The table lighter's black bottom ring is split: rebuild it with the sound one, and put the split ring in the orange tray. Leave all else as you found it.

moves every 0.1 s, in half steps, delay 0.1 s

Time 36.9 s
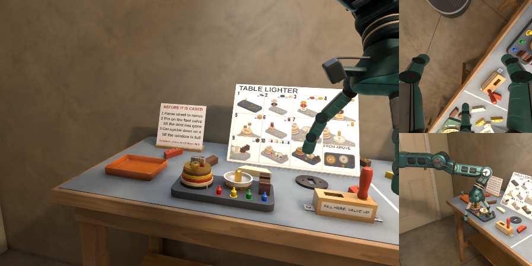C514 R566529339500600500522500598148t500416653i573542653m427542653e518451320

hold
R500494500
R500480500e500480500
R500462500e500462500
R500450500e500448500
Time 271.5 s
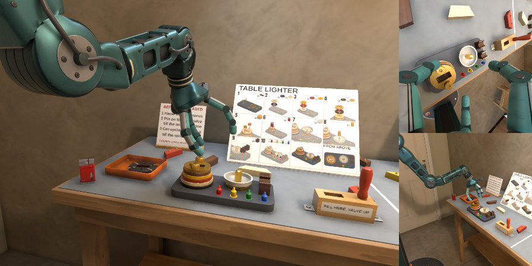C514 R512540404558582495546462420096t500439653i548528653m454526653e458499336

R499474548476426458500t500508500i490494499m510494495
R492474553476426458500t500508500i490494495m510494490
R481474558478426460500t500508500i490494489m510494486
R473476559477424462500t500510498i489494485m510494488
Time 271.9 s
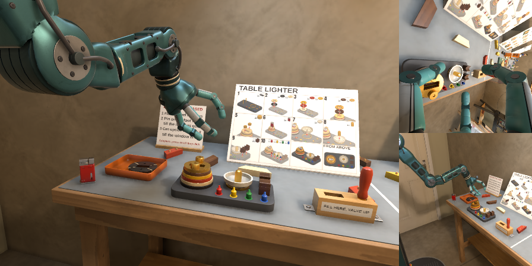C514 R511534416576562519564435458068t500449653i535520648m468518643e454498337

R465478559475424462500t500512493i490494489m510494493
R455480560475424462500t500512489i490495494m505497497
R445484558475424464500t500512486i497498498m503498499
R439488556475424464500t500511490i496498499m503498500
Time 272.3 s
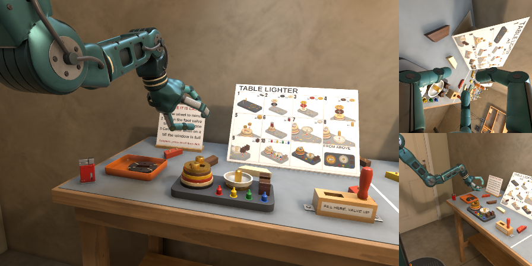C514 R503529429572549550554416504043t500465641i524514637m476514636e451498339

R432494550475424466500t500509495
R422498547475424466500t500507499
R417504540473424466500t500495503i498499499m502499499
R412508531473424468500t500497501i495497498m505497497
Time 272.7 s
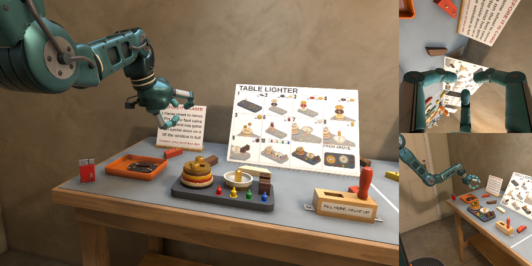C514 R487529439549545575519411541034t500473637i521512636m479512636e448498340

R412512521472424470500t500503499i500500501m499500500
R411516513470424469500t500506498
R410522505470424469500
R410524497470424469500
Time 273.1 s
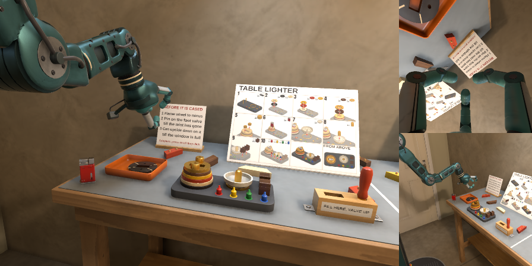C514 R468532442517554582473422557032t500475637i521512637m479512636e444498341

R413528485468424469500
R417528475466424471500
R422530468466424471500
R429530461466424471500
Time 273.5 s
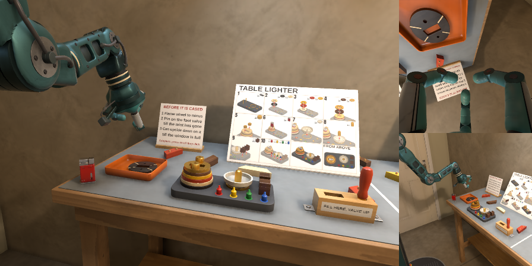C514 R452538439491569571435442549032t500476637i521512637m479512636e441498341

R437530450464424472500
R444528445462424472500
R452524440462426472500
R461522436462426472500
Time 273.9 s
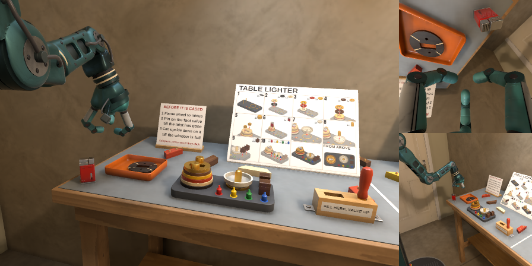C514 R438545426476590537405470512032t500476637i521512637m479512636e437498342

R472522433461428474500
R480524434459430474500
R488528446465442479500
R493532463476460486500
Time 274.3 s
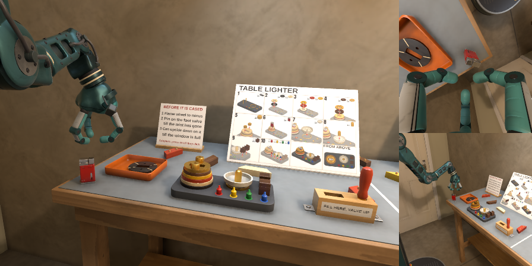C514 R433550412484599501405485472032t500476637i521512637m479512636e433498341

R499528480489480492500
R499516492496492497500
hold
hold
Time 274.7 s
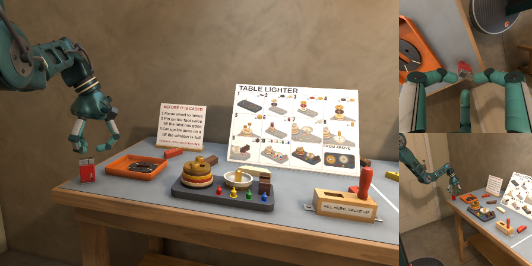C514 R433554409487599495408486464032t500476637i521512637m479512636e433498341

hold
hold
hold
R502500502
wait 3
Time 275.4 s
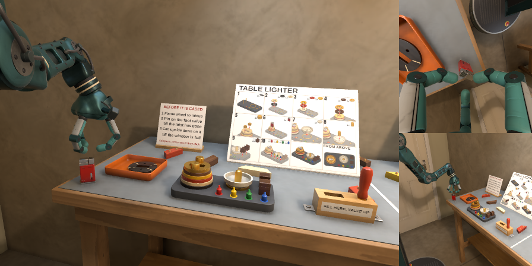C514 R433554410487599495408486464032t500476637i521512637m479512636e433498341

R500516500
R500530502
R500538500
R500532502
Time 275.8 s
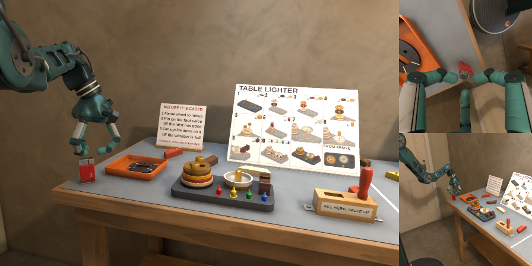C514 R433558410487599495408486464032t500476637i521512637m479512636e433498341

R500520500
R500506500
hold
R500500498500498500500
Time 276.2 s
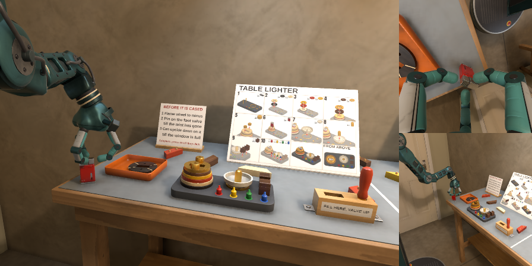C514 R433561410487599495408486464032t500476637i521512637m479512636e433498341

hold
hold
Rt500502500i497498500m502499500
Rt500504500i495497500m504498500
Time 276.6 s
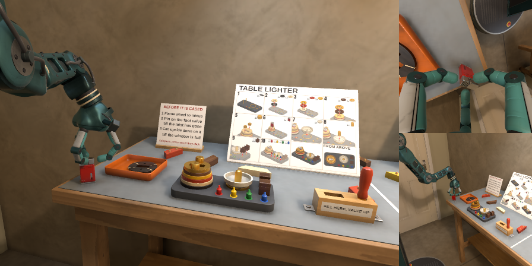C514 R433561410487599495408486463032t500476637i521512637m479512636e433498341

Rt500504500
Rt500504500i495497500m504498500
Rt500503500i495497500m504498500
Rt500504500i495497500m504498500
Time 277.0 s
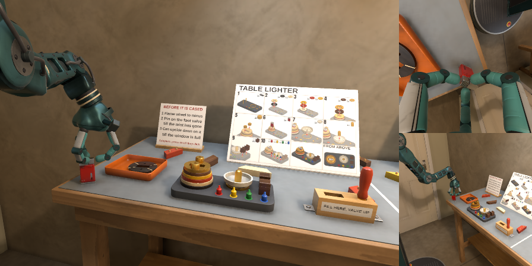C514 R433561410487599495408486463020t500481637i515509637m484510636e433498341

Rt500504500i495497499m504498500
Rt500504500i500500499m499500500
Rt500502500
Rt500501499i495497497m504498498
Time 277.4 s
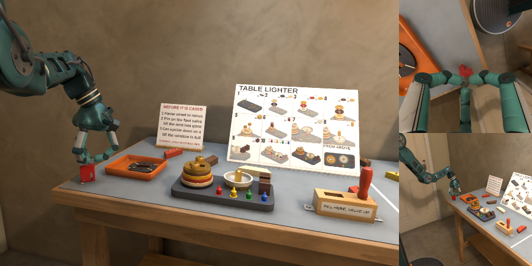C514 R433561410487599495408486463017t500485637i514508637m483510637e433498341

Rt500502498i492496496m507496496
Rt500503497i491495495m509495495
R500498500m509495494
R500488500
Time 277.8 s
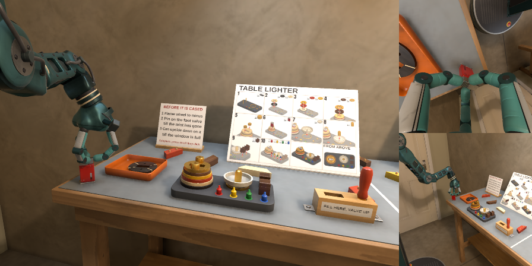C514 R433561410487599495408486463016t500486635i514508637m484509637e433498341

R506474501500502500500
R531460499500510500500
R561450495500518500500i491496494
R588450493500526500500i491496494
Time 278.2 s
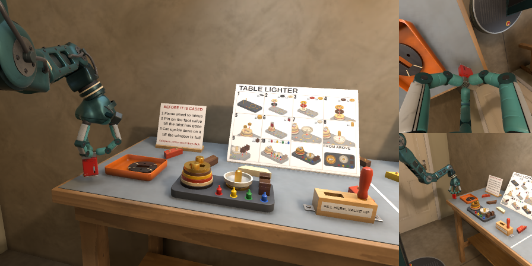C514 R439554409487599496406486469016t500486635i513508637m484509637e435498341

R604456493500532500500i491496494
R614464493500536500500i491496494
R614468493498536500500i491496494
R613470491498534500500t500501499i491496494m510496494
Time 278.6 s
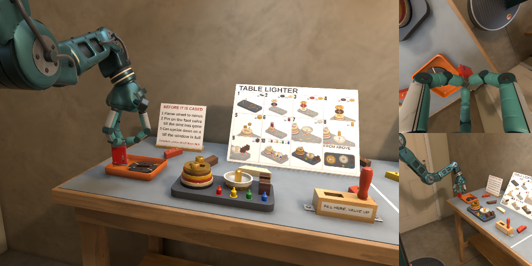C514 R461546408486599499401485493016t500486635i513508637m484509637e444497343

R613468491500534498500i491496494m510496494
R613468491500534498500i491496494m510496494
R604470491500532500500i490497494m510496494
R584476494498526500500i490497494m510496494
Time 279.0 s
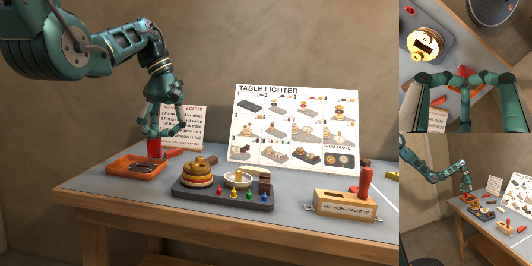C514 R483540406486599503402485516016t500486635i513508637m484509637e454493346

R559484497498518498500t500501500i490497494m510496494
R531490499i490497494m510496494
Ri490497494m510496494
R498498500500500500500i490497494m510496494
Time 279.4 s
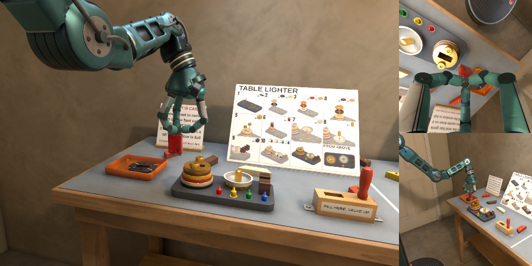C514 R492537406487599503404486524016t500486635i513508637m484509637e458491348

Ri490497494m510496494
R502500498502500500500i490497494m510496494
R517500494508500501500i490497494m510496494
R536502487516500504500i490497494m510496494
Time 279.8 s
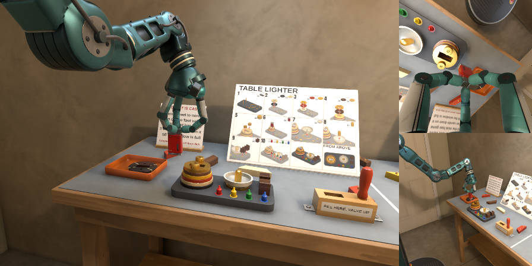C514 R492537406486599504404486524016t500486635i513508637m484509637e458491348

R560504477523502508500i490497494m510496493
R571506470529502510500i490497494m511496493
R560516477525502508500i490497494m511496493
R536528487516500504500i490497494m511496493
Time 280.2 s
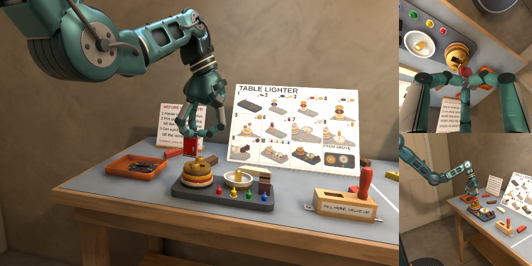C514 R504538402481596520405477522016t500486635i513508637m484509637e463494341

R513530496i490497494m511496493
R502522500i490497494m511496493
R498510502i490497494m511496493
Ri490498494m511496493
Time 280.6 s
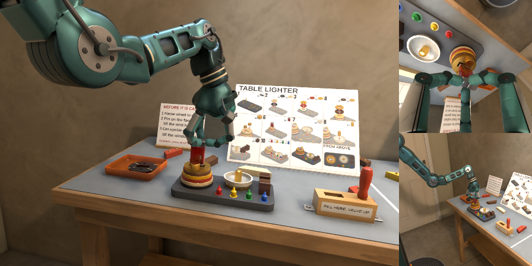C514 R506544401480595524405475521016t500486635i513508637m484509637e465496337

R502500498496500499500t500500501i490498494m511496493
R504500499492500499500i490498494m511496493
R501498504484500498500i489498494m511496493
R498498512478500497500t500501499i490498493m511496492
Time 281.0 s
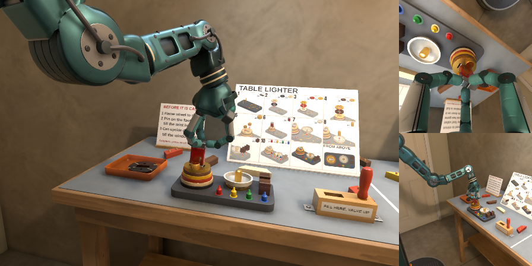C514 R507544401481596519405477522016t500485637i513508637m484509637e465494339

R497502518474500496500i490498494m511496493
R497502518474500496500i489498494m511496493
R499500510482500495500i489498494m511496493
Ri489498494m511496493
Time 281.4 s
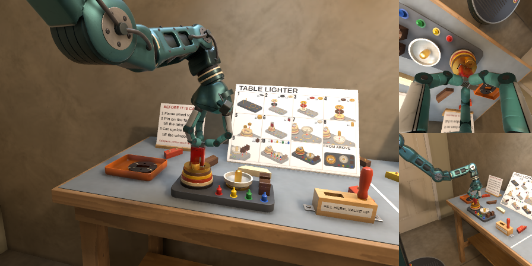C514 R507544403483598504405482525016t500485636i514508637m484509637e467488347

Ri489498494m511496493
Ri489498494m511496493
Ri489498494m511496493
Ri489498493m511496492
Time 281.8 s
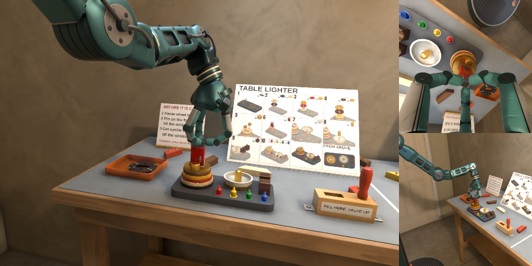C514 R507544403484599503405484525016t500485636i513508638m484509637e467487349

R500502500i489498493m511496492
R500506500i489498493m511496492
R500510500i489498493m511496492
R500510500i489498493m511496492
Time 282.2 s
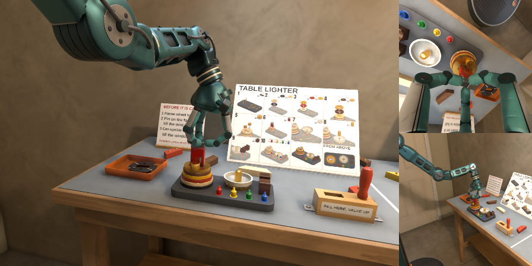C514 R507546403484599503405484525016t500485636i513508637m484509637e467487349

R500510502i489498493m511496492
R500512502t500500501i489498494m511496493
R500512502i489498494m511496493
R500512500i489498494m511496493
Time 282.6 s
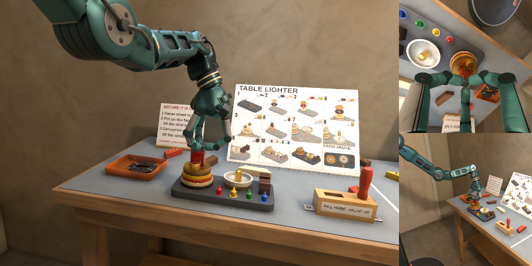C514 R507548404484599503405484525016t500485636i513508637m484509637e467487349

R500512500t500500499i490498494m511496493
R498512500i490498494m511496493
R498512500i490498494m511496493
R500512500i490498494m511496493
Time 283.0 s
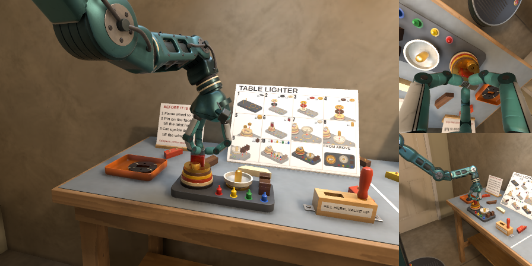C514 R506550404484599503405484525016t500485636i513508637m484509637e467487349

R500512500t500504497m509495495
R502510500
R500512500t500503498
R500512500
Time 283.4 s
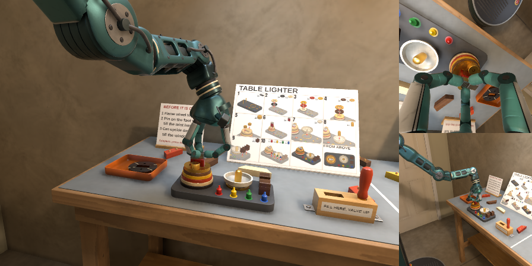C514 R507553404484599503405484525016t500486635i513508637m484509637e467486349

R500512500
R500512500m509495494
R500508500
Rt500502499
